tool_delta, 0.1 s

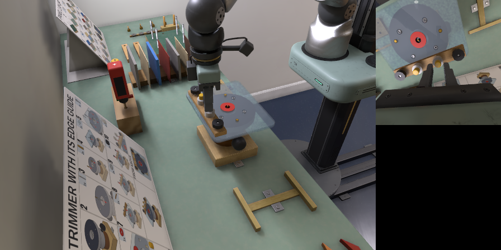R 29 446 592, 2 100 0, 5 0 -100, 23. Base. Camera 641, -3 66 75, 100 5 0

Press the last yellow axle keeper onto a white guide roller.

R503499495500498500501 B500500500
